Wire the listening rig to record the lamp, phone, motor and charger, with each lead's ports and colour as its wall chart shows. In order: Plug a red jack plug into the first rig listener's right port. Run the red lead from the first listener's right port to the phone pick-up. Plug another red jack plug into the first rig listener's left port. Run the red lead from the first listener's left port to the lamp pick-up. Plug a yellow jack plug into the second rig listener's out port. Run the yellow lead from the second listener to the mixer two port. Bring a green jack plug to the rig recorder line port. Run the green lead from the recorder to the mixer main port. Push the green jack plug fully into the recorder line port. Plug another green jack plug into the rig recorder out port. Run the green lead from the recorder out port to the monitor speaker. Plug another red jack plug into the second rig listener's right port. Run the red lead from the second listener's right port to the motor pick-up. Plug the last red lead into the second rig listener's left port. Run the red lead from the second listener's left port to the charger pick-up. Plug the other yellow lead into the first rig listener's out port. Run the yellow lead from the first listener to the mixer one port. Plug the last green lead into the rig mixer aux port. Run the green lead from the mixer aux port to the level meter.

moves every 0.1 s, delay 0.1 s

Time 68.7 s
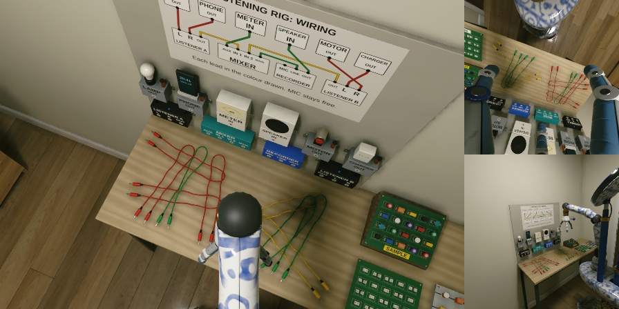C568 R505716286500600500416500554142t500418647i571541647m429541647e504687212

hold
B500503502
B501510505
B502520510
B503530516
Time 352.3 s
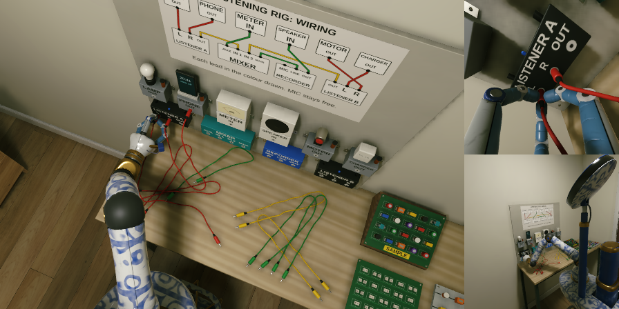C568 R441795403538507592497600493007t500488632i510507631m491505631e440723304

hold
Rt500509494i488492491m511493491
Rt500501500i499500500m501500500
Rt500499500i501500500m499500500
Rt500498500i501501500m499501500
Rt500497500i502501500m498501500
Rt500497500i502501500m498501500
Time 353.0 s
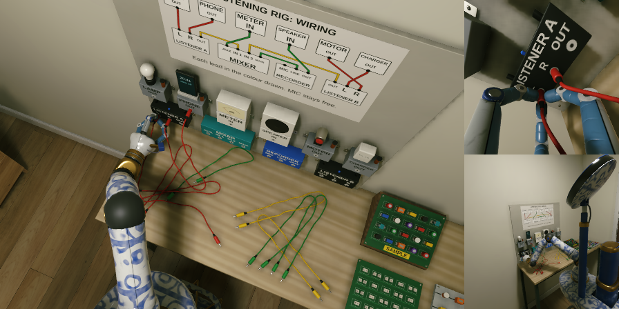C568 R442795403538508592497600493010t500486632i511508632m490506631e440723304

Rt500496500i504502500m496502500
Rt500498500
Rm497502501
Rm498502501
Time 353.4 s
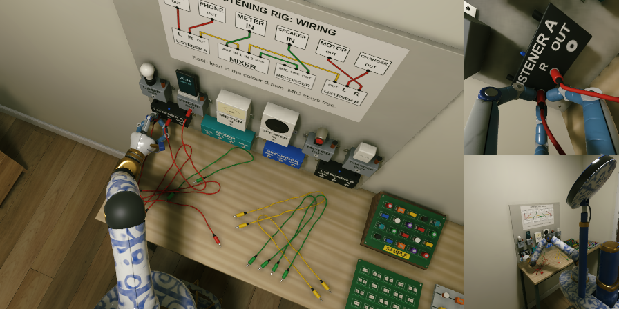C568 R442795404538508592497600493018t500482632i514510632m486508631e440723304

Rt500499501i501500501
Rm498501501
Ri501499501
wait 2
R499500497t500501500m501499500
R498500496t500503500i497498500m502499500
R499500497t500505500i495497500m504498500
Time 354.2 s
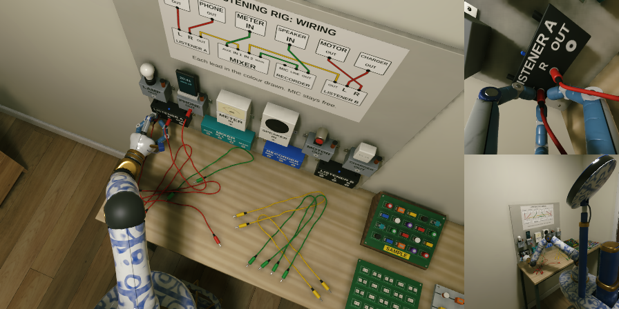C568 R442795403538508592497600493020t500482633i516509633m484509632e440723304

Rt500505500m504498500
Rt500504500i495497499m504498500
Rt500499500m504497500
Rt500504497i494497496m505497497
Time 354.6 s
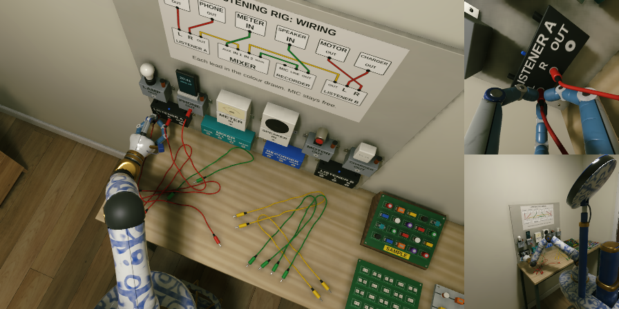C568 R441795402538508592497600493010t500487633i511506633m489507632e440723304

Rt500511492i486492488m513492489
Rt500517488i479488480m519489481
R499500500
R501500503t500518487i478487479m520488481
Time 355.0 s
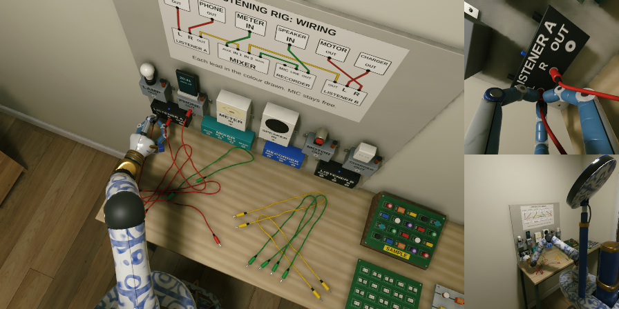C568 R442795403538507592497600493007t500488632i509506632m491505631e440723304

R502500507t500517487
R504500510t500517488i479487480m520489482
R505500513m519489482
R505501513
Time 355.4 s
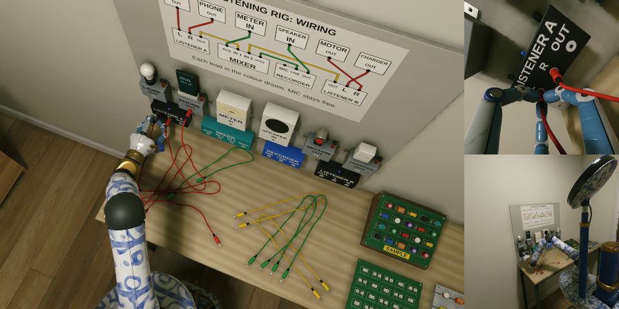C568 R442795403537508592497600493007t500488631i509507631m491506631e440723304

R504501511t500517488i478486480m520488482
R502501507
R500500502
R500500502
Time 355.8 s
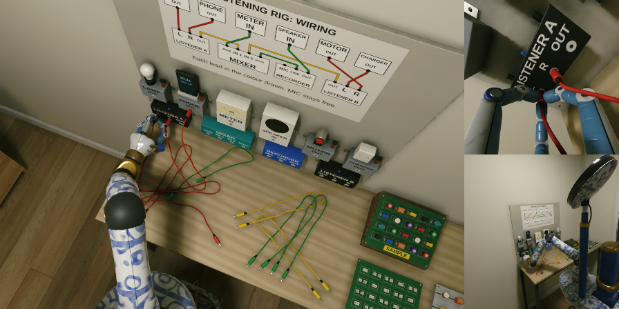C568 R442795403538507592497600493007t500488631i509507632m491505631e440724304

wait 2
Rt500509494i488492491m511494492
Rt500501500i499500500m501500500
Rt500499500i501500500m499500500
Rt500498500i501501500m499501500
Rt500497500i502501500m498501500
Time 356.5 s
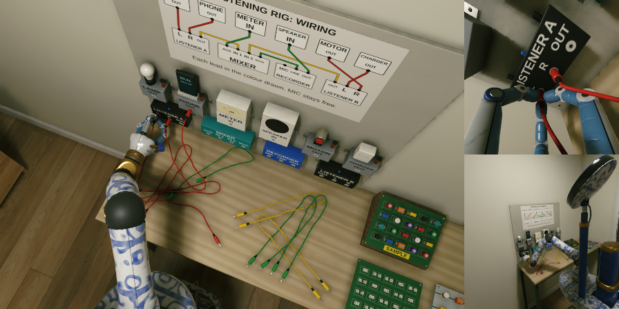C568 R442795403538508592497600493008t500487632i509507632m490505631e440723304

Rt500497500i502501500m497502500
Rt500495500i506502500m496503501
Rt500497500m496503501
hold
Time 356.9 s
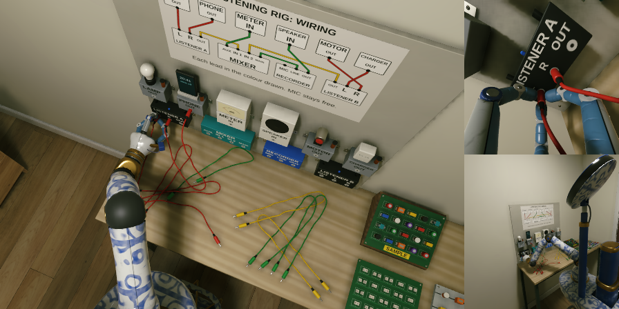C568 R442795404538508592497600493015t500483632i512509632m487507631e440723304

Rt500500501
hold
Ri500499500
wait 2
R498500494m499500501
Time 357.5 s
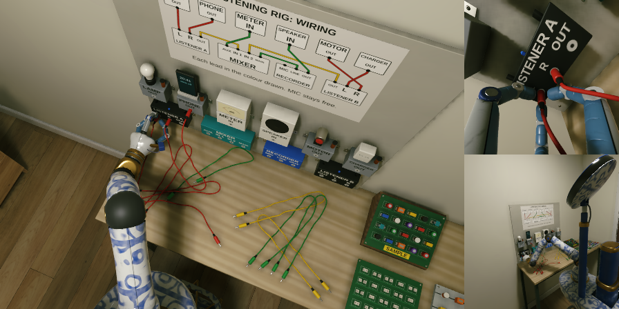C568 R442795404538508592497600493021t500481633i516509632m484509632e440723304

R496500488t500499500i501501501m498501501
R493496484
R492492481t500498500i502501500m498501500
R491490478
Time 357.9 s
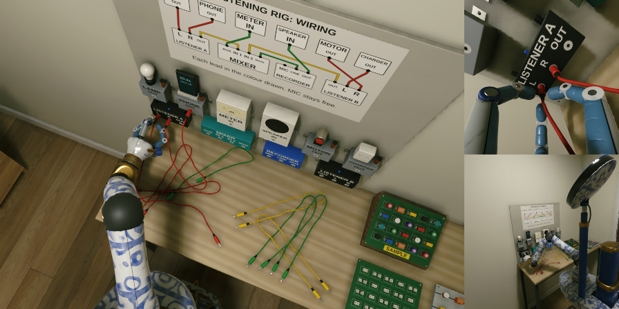C568 R439794398537508592497600493023t500481633i517510633m483510633e440721303

R490491476
R489493472499499500500
R489495467498499499500
R494498458495502501500
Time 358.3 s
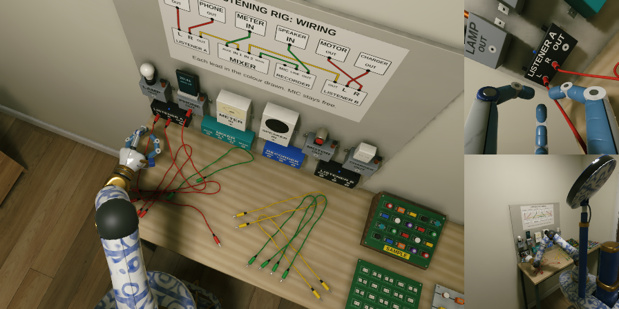C568 R435790386536509593497600492025t500479633i518510632m482510633e438715298

R501500452492506503500e495477476
R513502451491511505500
R523505455491517507500
R531507460491522508500
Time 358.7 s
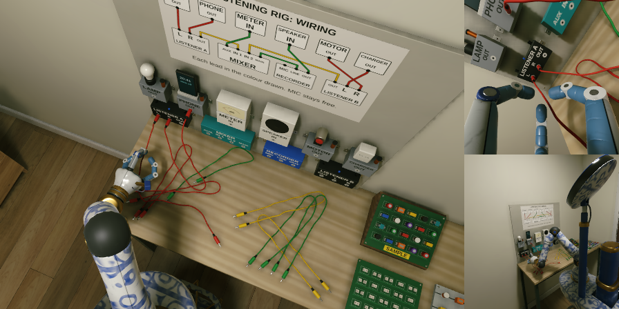C568 R438791366545521587490598482026t500479633i518510632m482510633e437706288

R533507463492526510500
R533507466494528511500
R531506471495528511500
R529506474496529512500
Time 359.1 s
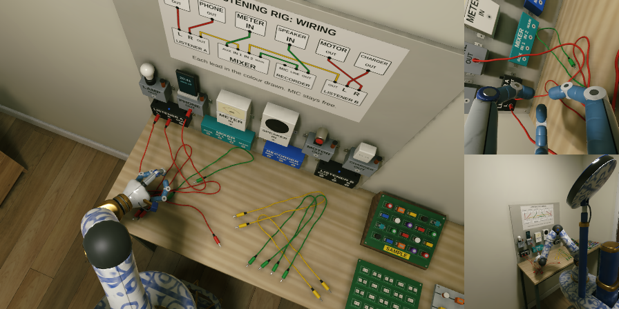C568 R453794349569537562468593480026t500479633i518510632m482510633e439701282

R527505476498529513500
R525505477499528513500
R525505478499528513500
R524504479500529513500
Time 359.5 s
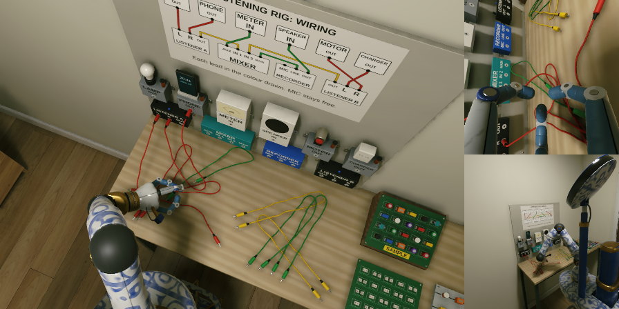C568 R464797337580552530446584497026t500479633i518510632m482510633e443699280

R524504480500529512500
R523504481501528512500
R524504481502528512500
R524504481502528512500
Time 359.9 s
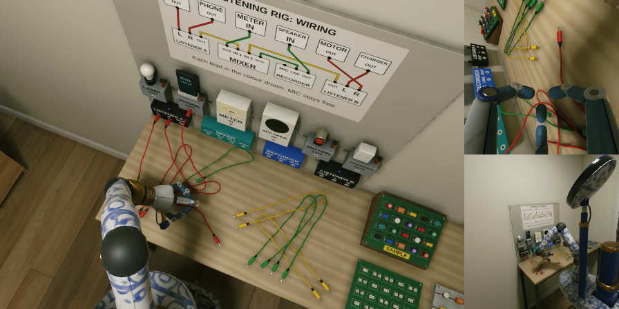C568 R474799327575566497436573524026t500479633i518510632m482510633e449698278

R524505480501528512500
R525506479501528511500
R525508480501528510500
R525512480500528510500
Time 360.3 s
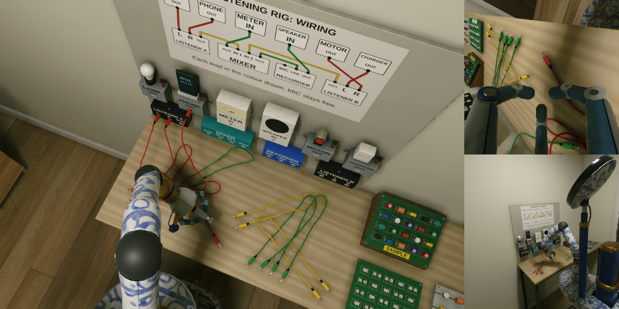C568 R484802317555578471441561553026t500479633i518510632m482510633e456698276

R523515481499526509500
R517518486498520507500
R509520492497514505500
R504514497498507503500
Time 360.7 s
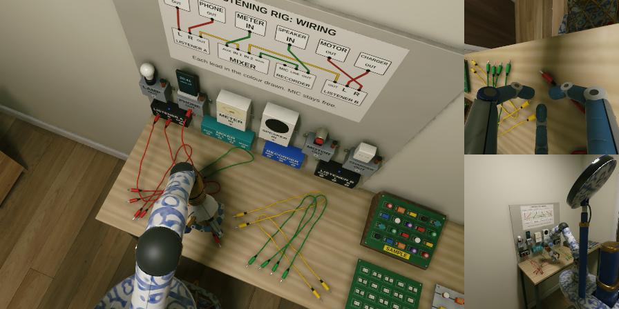C568 R492810310532583454456556570026t500479633i518510632m482510633e465701279

hold
hold
hold
R500502491500499500500
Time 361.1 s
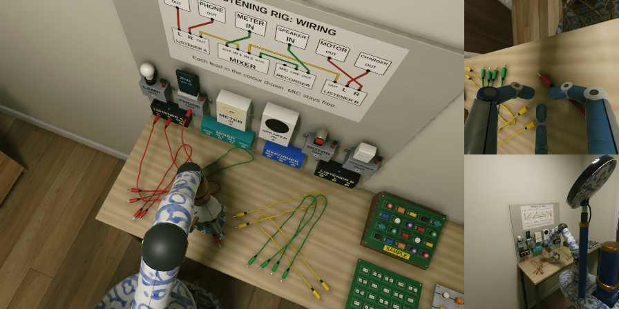C568 R492812309529583452458556571026t500479633i518510632m482510633e468703281

R500504483501498500500e502494490
R500507484501497500500
R499511490
R499512495
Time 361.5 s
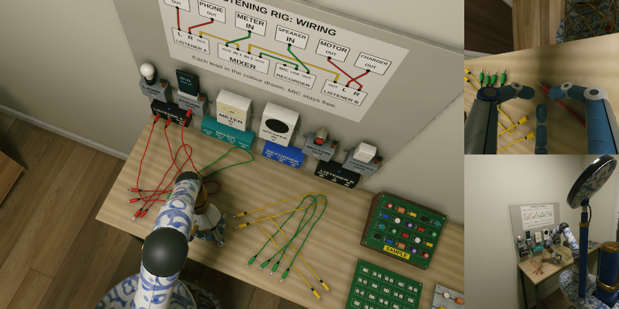C568 R492815303530583453455556570026t500479633i518510632m482510633e468702279

R500510498
R500505500
hold
R500500500
